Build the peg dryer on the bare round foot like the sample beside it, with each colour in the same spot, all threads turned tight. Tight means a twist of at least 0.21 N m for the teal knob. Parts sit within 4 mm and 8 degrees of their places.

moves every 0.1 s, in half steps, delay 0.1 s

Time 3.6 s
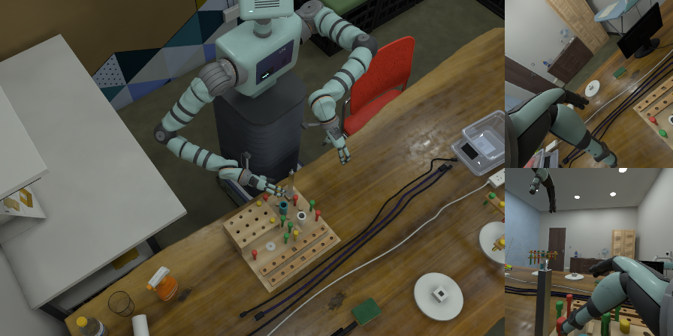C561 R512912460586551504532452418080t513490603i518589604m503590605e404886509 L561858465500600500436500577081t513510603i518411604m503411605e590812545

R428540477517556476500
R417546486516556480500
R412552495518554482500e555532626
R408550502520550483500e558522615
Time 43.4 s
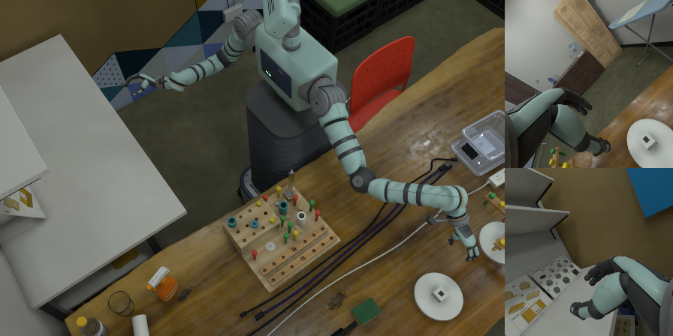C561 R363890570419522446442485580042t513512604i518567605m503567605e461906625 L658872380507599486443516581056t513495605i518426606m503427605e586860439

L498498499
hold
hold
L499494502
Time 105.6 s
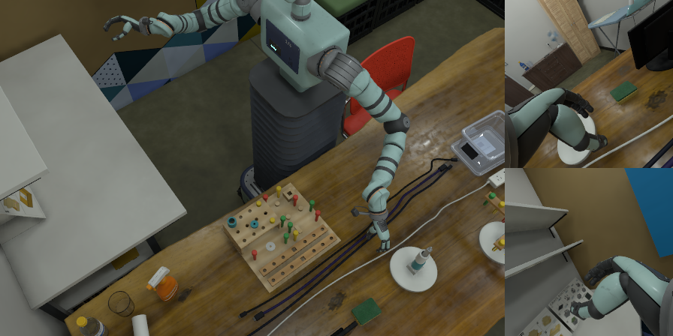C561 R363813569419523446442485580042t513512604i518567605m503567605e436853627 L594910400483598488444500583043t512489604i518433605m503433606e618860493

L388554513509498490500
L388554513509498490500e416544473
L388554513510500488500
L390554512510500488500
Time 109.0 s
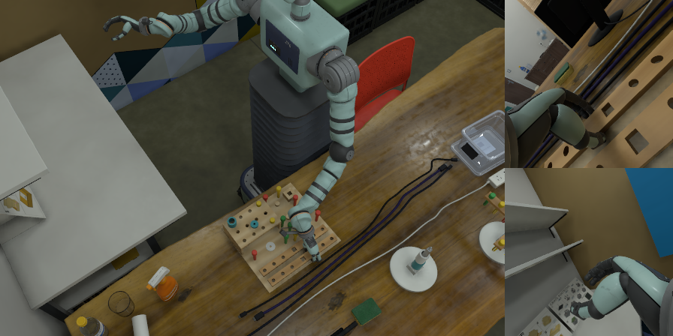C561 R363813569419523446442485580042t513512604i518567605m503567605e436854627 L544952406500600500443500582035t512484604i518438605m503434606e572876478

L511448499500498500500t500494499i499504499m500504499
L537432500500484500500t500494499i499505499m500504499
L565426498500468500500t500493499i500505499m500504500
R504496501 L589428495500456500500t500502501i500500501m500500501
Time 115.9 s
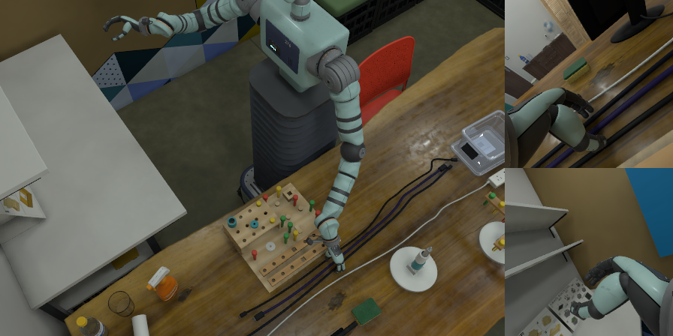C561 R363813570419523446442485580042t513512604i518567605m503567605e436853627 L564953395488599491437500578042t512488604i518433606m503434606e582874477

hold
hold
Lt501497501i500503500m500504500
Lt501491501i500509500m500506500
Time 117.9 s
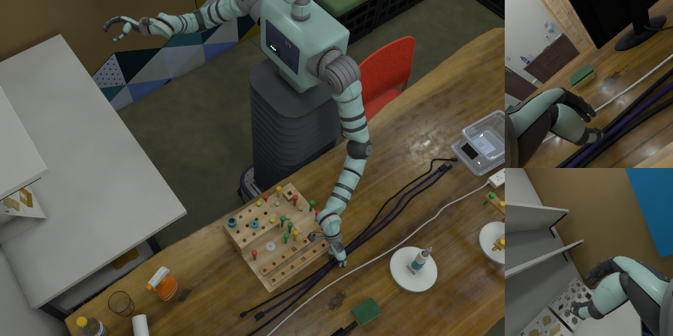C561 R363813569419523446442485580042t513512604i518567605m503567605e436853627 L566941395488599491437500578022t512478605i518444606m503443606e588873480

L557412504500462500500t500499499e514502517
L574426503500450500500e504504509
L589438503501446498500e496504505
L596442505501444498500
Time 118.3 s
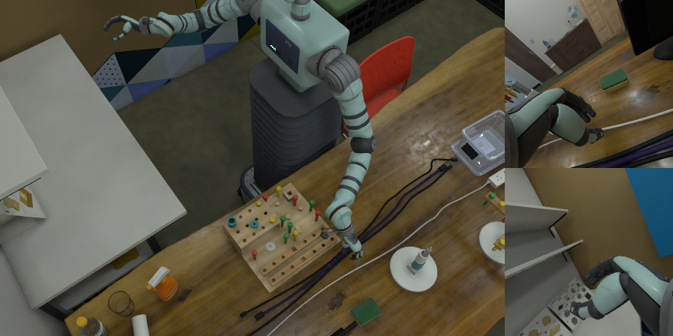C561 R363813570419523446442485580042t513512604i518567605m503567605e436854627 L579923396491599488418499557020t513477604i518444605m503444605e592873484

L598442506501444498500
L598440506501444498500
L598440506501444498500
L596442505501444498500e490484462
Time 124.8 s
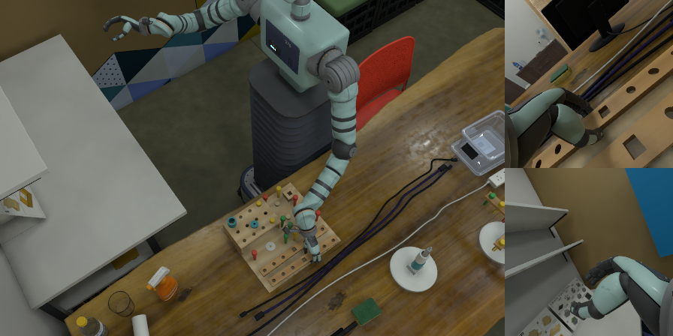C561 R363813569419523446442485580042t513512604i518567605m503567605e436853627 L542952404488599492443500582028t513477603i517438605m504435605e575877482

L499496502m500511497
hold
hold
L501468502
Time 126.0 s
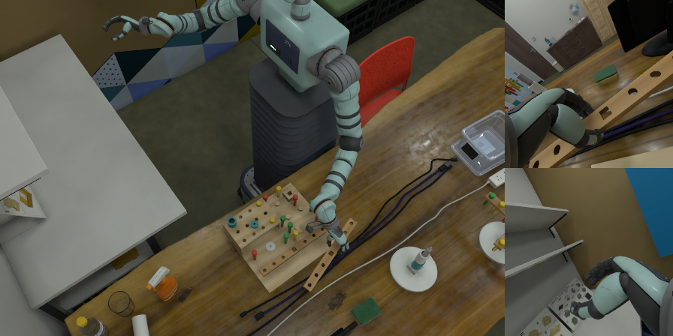C561 R363813569419523446442485580042t513512604i518567605m503567605e436853627 L567924403491599488416499554027t513479604i518440605m503439605e582878489

L616440494501444498500e493496481
L617442492501446498500
L617442492501446498500
L617440492501446498500
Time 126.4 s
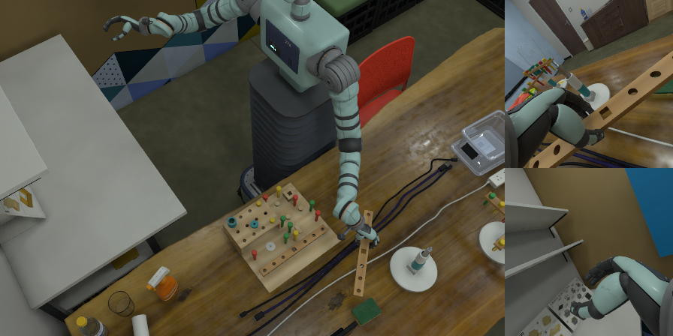C561 R363813569419523446442485580042t513512604i518567605m503567605e436853627 L593912401497599485401500517027t513479604i518440605m503439605e581878486

L616440494501446498500
L616438494499446498500e513464435
L616440494499446498500e522454431
L614440494501446498500e528444427
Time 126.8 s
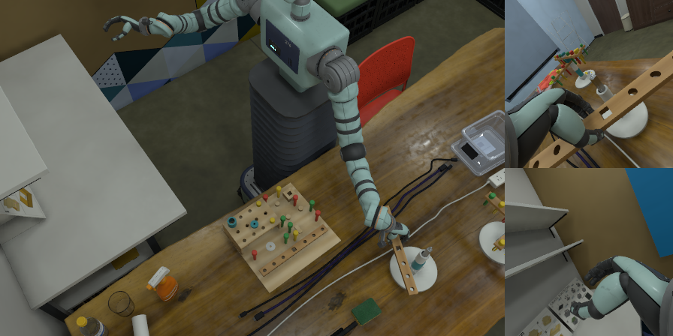C561 R363813569419523446442485580042t513512604i518567605m503567605e436853627 L618900399503599485403500477027t513479604i518440605m503439605e581872474

L604446493500450500500e533436430
L576466495498464499500
L546484499499480498500
L520494502501490498500
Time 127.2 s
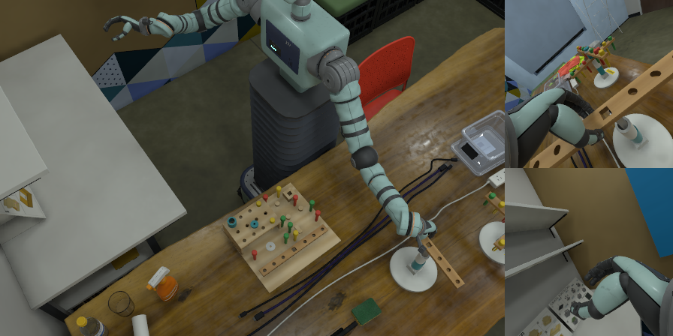C561 R363813569419523446442485580042t513512604i518567605m503567605e436854627 L637892397507599487415499448027t513479604i518440605m503439605e587860460

L505494504
hold
hold
hold
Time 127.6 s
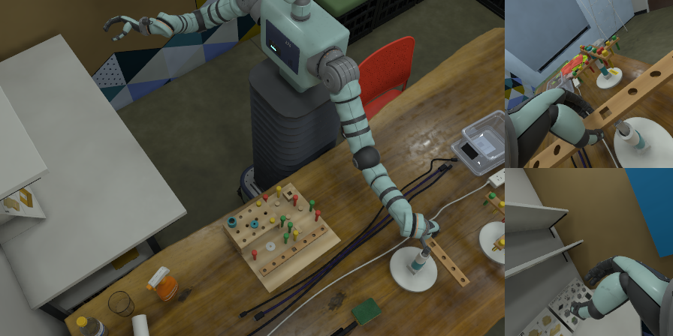C561 R363813569419523446442485580042t513512604i518567605m503567605e436854627 L639891397508599488416500446027t513479604i518440605m503439605e589858459

hold
L502510501496500499500
L502522501494500498500
L501524502494500498500
L501522502494500498500
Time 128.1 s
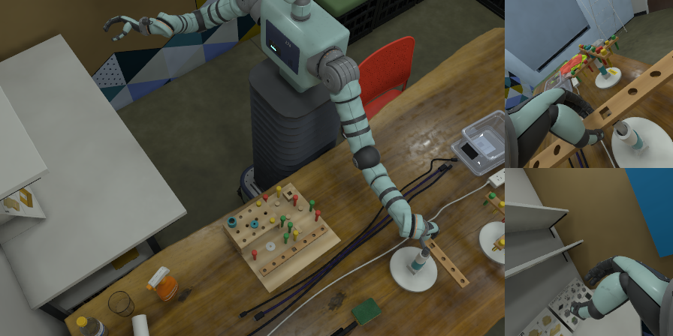C561 R363813569419523446442485580042t513512604i518567605m503567605e436854627 L639894397509599486416499445027t513479604i518440605m503439605e589859460

L501518502
L501514502
L501506502
L499498502498500499500
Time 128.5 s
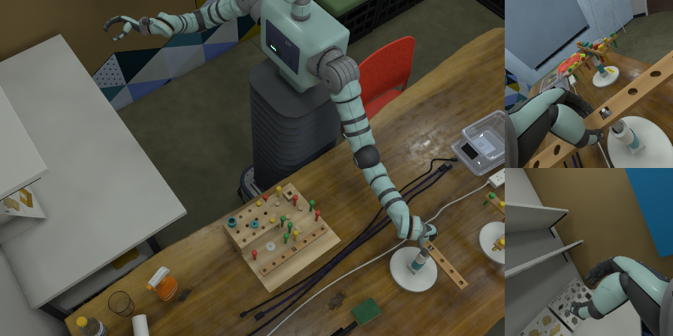C561 R363813569419523446442485580042t513512604i518567605m503567605e436854627 L639899396509598484416499445027t513479604i518440605m503439605e590860461

L499496504
hold
hold
hold
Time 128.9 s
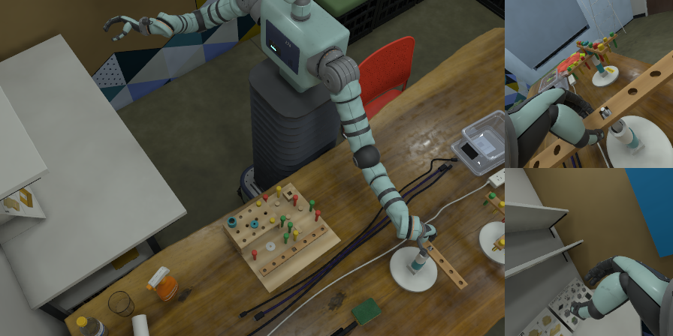C561 R363813569419523446442485580042t513512604i518567605m503567605e436854627 L639900397509598483416499446027t513479604i518440605m503439605e590860462

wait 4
L501512504
L501530504500498500500
L499538502
L500538500500498500500
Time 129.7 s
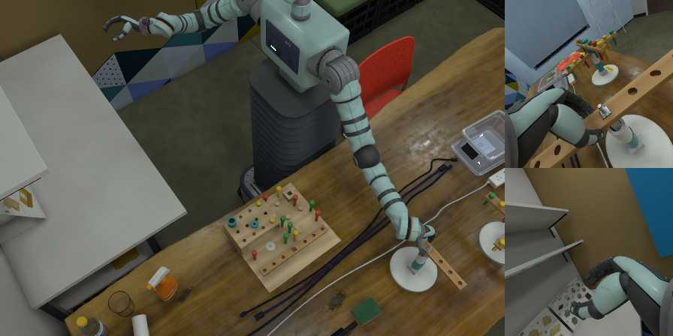C561 R363813569419523446442485580042t513512604i518567605m503567605e436854627 L639903397510598483417499445027t513479604i518440605m503439605e590860462

L499530502
L499518504
L501506504
hold
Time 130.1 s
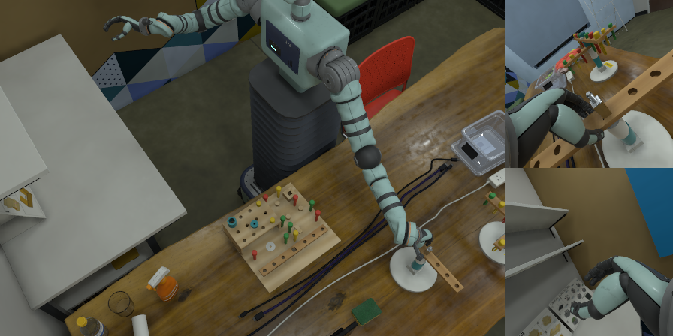C561 R363813569419523446442485580042t513512604i518567605m503567605e436854627 L639911397510598484417499444027t513479604i518440605m503439605e590859461

L499496502
hold
Lt501485496i499510498m500504499
Lt500495499i500503500m500501500
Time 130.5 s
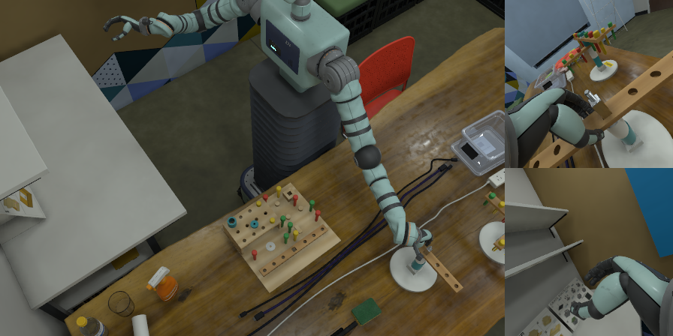C561 R363813569419523446442485580042t513512604i518567605m503567605e436854627 L639911397510598483417499444027t513479604i518440605m503439605e590859461

Lt500501500i500499500m500499500
Lt500501500i500499500m500499500
Lt500502500i500498500m500498500
Lt500502500i500498500m500498500
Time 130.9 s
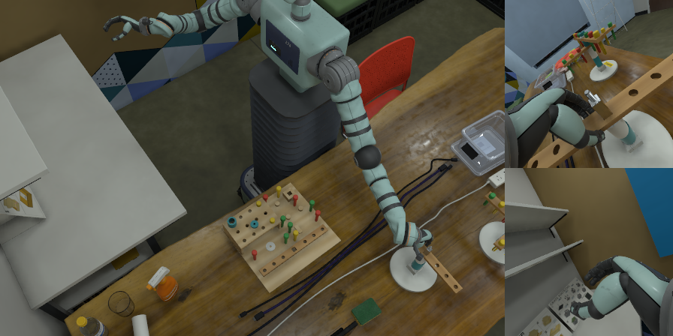C561 R363813569419523446442485580042t513512604i518567605m503567605e436854627 L639911397510598483417499444031t513481604i518438605m503438606e590859461

Lt500507500i500494500m500495500
Lt500508500i500493500m500495500
Li500496500
hold
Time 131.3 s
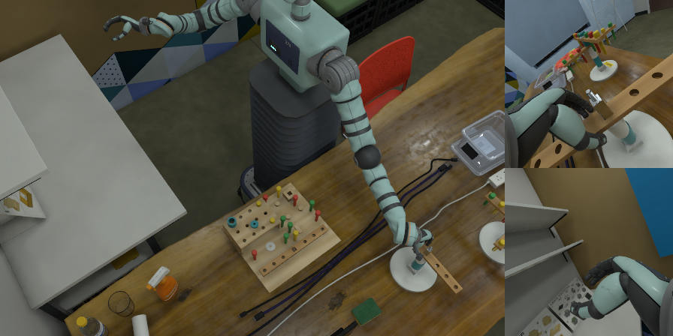C561 R363813569419523446442485580042t513512604i518567605m503567605e436854627 L639911397510598483417499444042t513487604i518432605m503433606e590859461

hold
hold
L499492502
L498470506
L490446512
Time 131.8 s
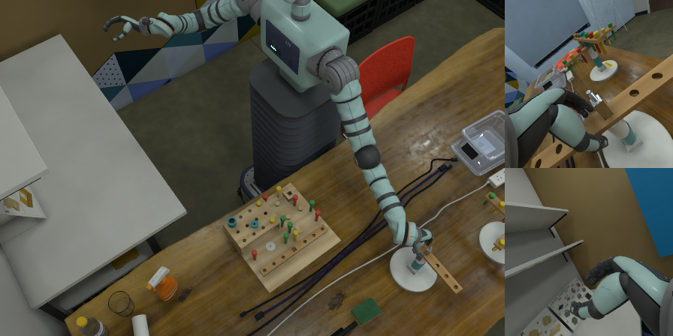C561 R363813569419523446442485580042t513512604i518567605m503567605e436854627 L639910397510598483417499444045t513490604i518432605m503432606e590859461

L471440514500510500500e483528524
L445448517502522501500
L412474522504536501500
L388500526504546499500
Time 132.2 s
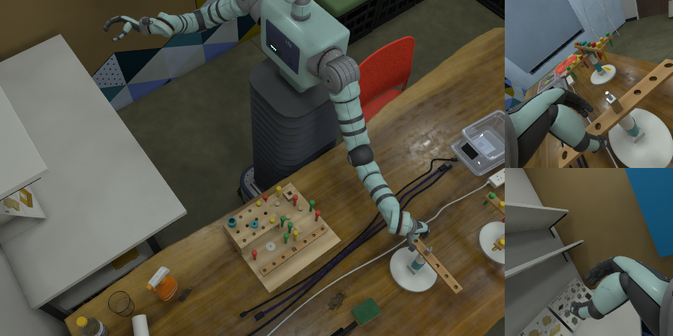C561 R363813569419523446442485580042t513512604i518567605m503567605e436853627 L630899400508598483411499454045t513490604i518432605m503432606e586866466

L378510525504550499500e461550570
L376514524506552500500e470540568
L378516525506552500500e473532563
L378516525506552502500e477526558
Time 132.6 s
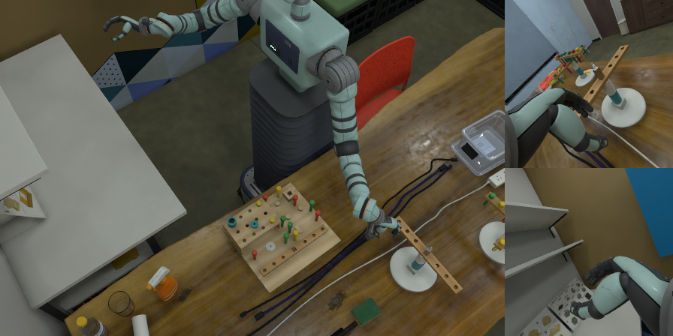C561 R363813569419523446442485580042t513512604i518567605m503567605e436853626 L604902405503599484400501490045t513490604i518432605m503432606e577876481

L378516525506552502500e482518553
L376514524506552502500e487514546
L376514524506552502500e491510537
L376516524506552502500e494508529
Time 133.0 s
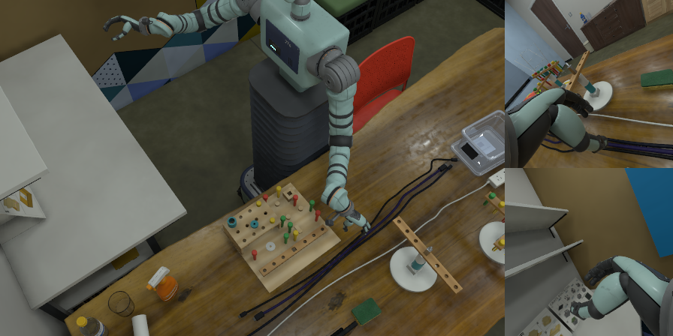C561 R363813569419523446442485580042t513512604i518567605m503567605e436853627 L577905411498599488404501529045t513490604i518432605m503432606e573881492

L376514524504552501500e503504520
L376514524504552501500e521498500
L376516524504552501500e518496487
L378516527504552499500e503496484
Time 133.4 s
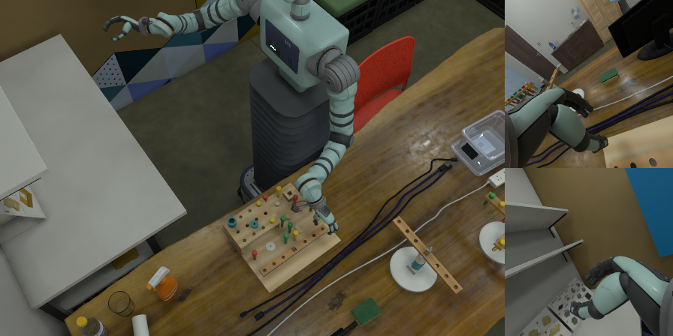C561 R362813569419523446442485580042t513512604i518567605m503567605e436853627 L550909416495600492422501563045t513490604i518432605m503432606e574882496

L376516526502552499500
L376516524502554499500
L376514524502554499500
L376514526503552497500e471492462
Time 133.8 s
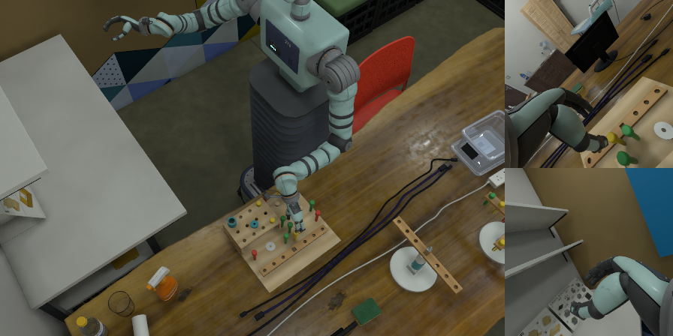C561 R363813569419523446442485580042t513512604i518567605m503567605e436853627 L523912422495600496452501588045t513490604i518432605m503432606e572881492

L376514526501552496500e467488457
L378514525501552498500e461486455
L378514525502552499500
L378514525502552499500
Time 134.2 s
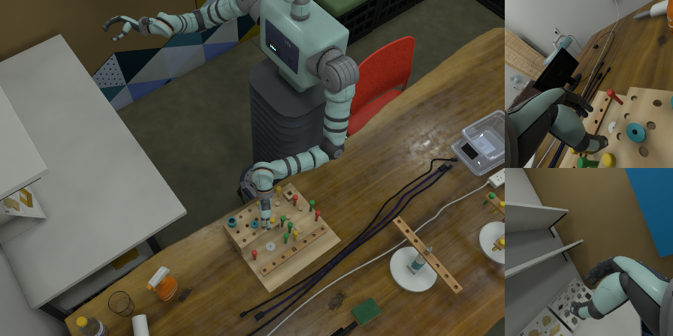C561 R362813569419523446442485580042t513512604i518567605m503567605e436853627 L495916428498600498488502599045t513490604i518432605m503432606e564879483

L381514524502552499500
L389514522502548499500
L425518516501534498500
L458520509500520500500
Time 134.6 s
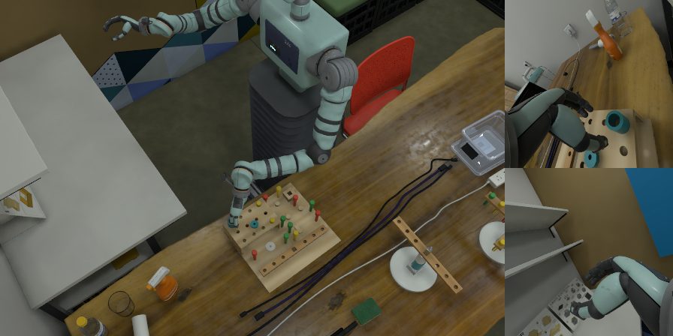C561 R362813569419523446442485580042t513512604i518567605m503567605e436853627 L471919433500600500524500597045t513490604i518432605m503432606e551874476

L484512506
hold
hold
L502498499
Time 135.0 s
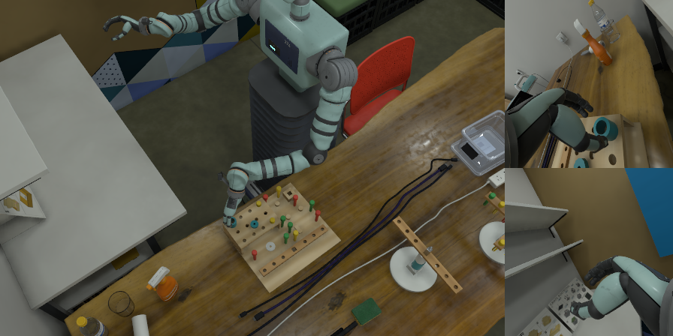C561 R363813570419523446442485580042t513512604i518567605m503567605e436853627 L467922434500600500529500596045t513490604i518432605m503432606e547873474

L501502498
L501518496e498494491
L503534497
L503538497
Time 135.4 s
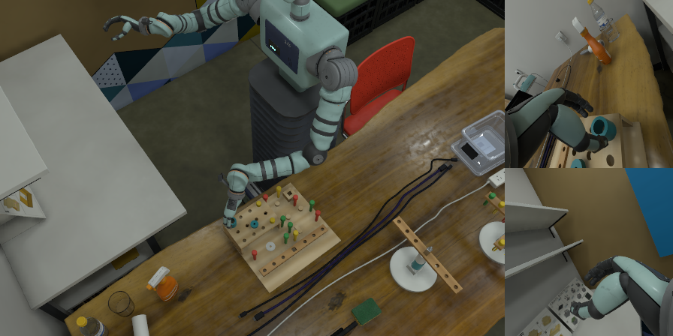C561 R362813570419523446442485580042t513512604i518567605m503567605e436853627 L467925433500600500529500596045t513490604i518432605m503432606e547872474

L502534499
L504518499
L504504501
hold
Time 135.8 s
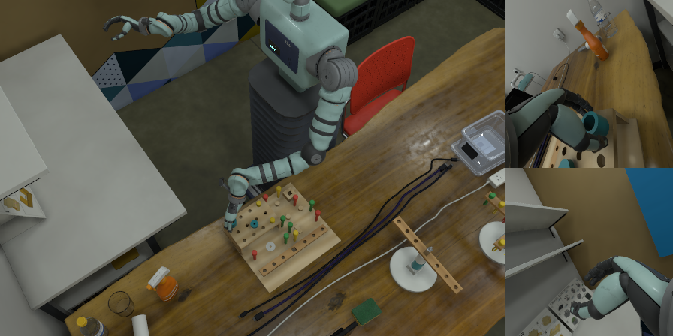C561 R362813569419523446442485580042t513512604i518567605m503567605e436853627 L467931433500600500529500596045t513490604i518432605m503432606e546872474

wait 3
L502498499
hold
L502498499
hold
hold
Lt500497500i500503500m500503499
Lt500491500i500508500m500509499
Lt500497500i500504500m500504500
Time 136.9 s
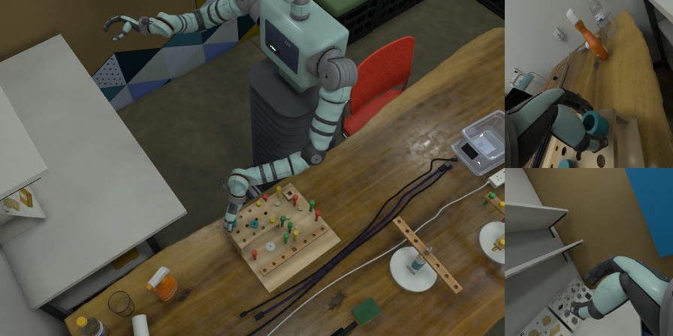C561 R362813569419523446442485580042t513512604i518567605m503567605e436853627 L467932433500600500529500596043t513489604i518433605m503433605e546872474

Lt500494500i500503500
Lt500499500i500502500m500501500
Lt500496500i500505500m500505500
Lt500496500
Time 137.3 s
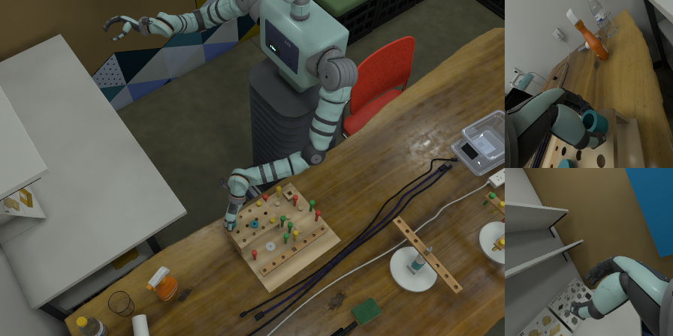C561 R362813569419523446442485580042t513512604i518567605m503567605e436853627 L467932433500600500529500596034t513483604i518437605m503437605e546872474

Lt500501500i500499500m500505500
Lt500494499i500503499m500500499
Lt501487498i499507499m500502499
L504494501t501484497i499509498
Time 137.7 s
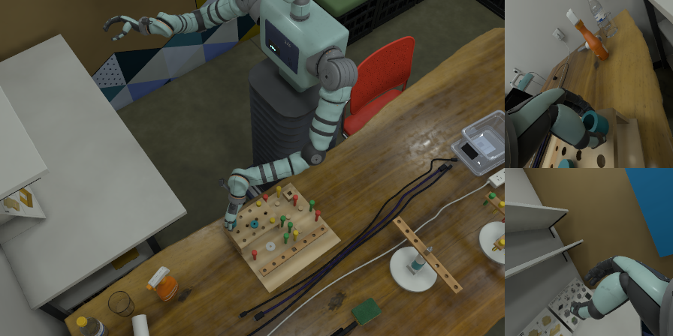C561 R362813569419523446442485580042t513512604i518567605m503567605e436853627 L467932433500600500529500596032t513484605i518439605m503440606e546872474

L506472500t501486497m501504499
L516448496t501486497i500511498m501506499
L545442490500496500500m501507498
L577448485500492500500t501484496i500512497
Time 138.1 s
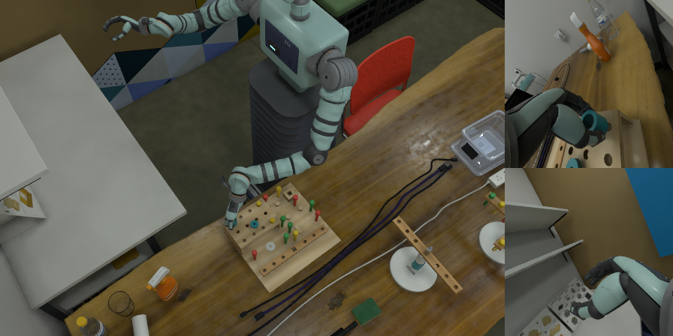C561 R362813569419523446442485580042t513512604i518567605m503567605e436853627 L469926432500600500529500596029t513481604i518440605m503439605e548872473

L604458478500490500500t501483496e587506496
L620470473500488500500e597500497
L625474472500488500500e599496502
L625474472501488498500e598490506
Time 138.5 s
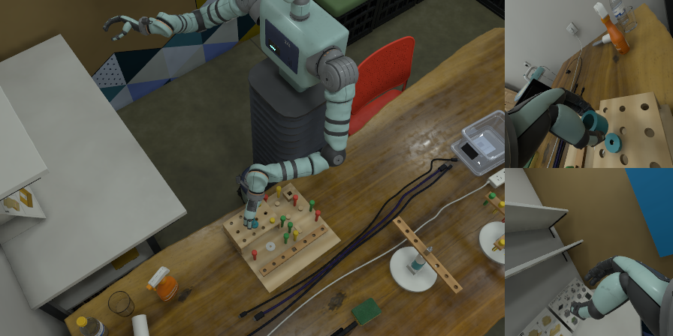C561 R363813570419523446442485580042t513512604i518567605m503567605e436853627 L489917428499600500523500597029t512482605i518441605m504440605e567874473

L624476474501486498500e595484509
L624474474501486498500e595476511
L626474474500486500500e595470511
L625474472500488500500
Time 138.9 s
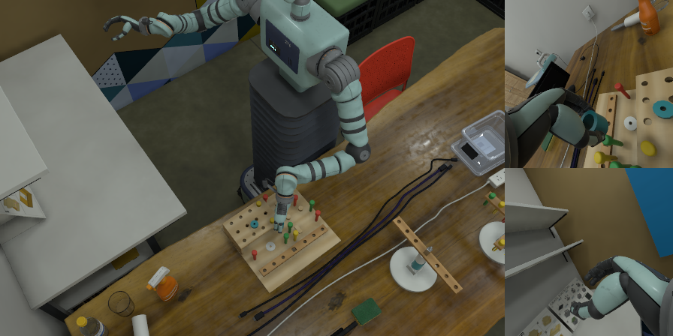C561 R363813569419523446442485580042t513512604i518567605m503567605e436853627 L516912421500600500513500599029t512482605i518441605m504440605e588870475

L625474472501488498500
L624474474501486498500
L622474475500486500500
L624472474498488499500
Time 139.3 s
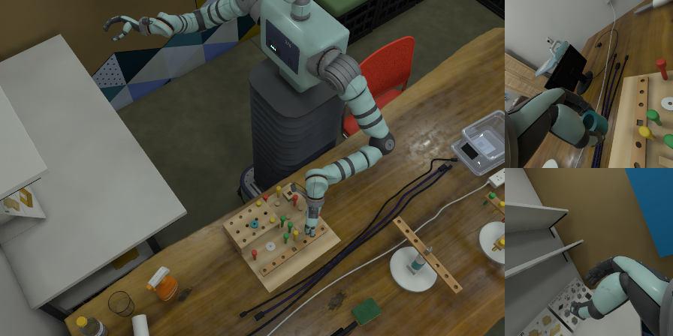C561 R363813569419523446442485580042t513512604i518567605m503567605e436854627 L543907415500600500504500600029t512482605i518441605m504440605e608861478

L622472473499488498500t503483495m500506498e569440522
L622474473501488498500
L624474474500488500500
L622474475498486499500
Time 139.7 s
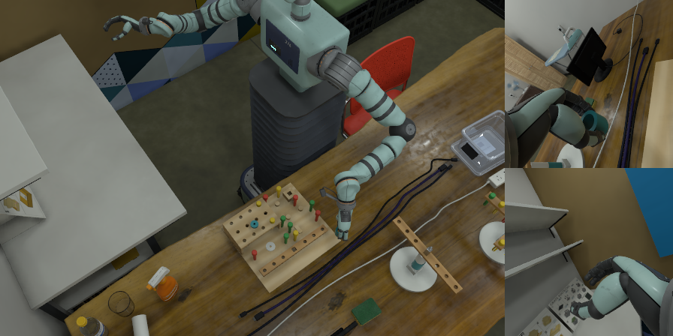C561 R363813569419522446442485580042t513512604i518567605m503567605e436853627 L570901409500600501495499600029t513482604i518441605m504440605e623849483

L622474475499486498500
L622474473501488498500
L622472473501488498500
L622472473498486499500
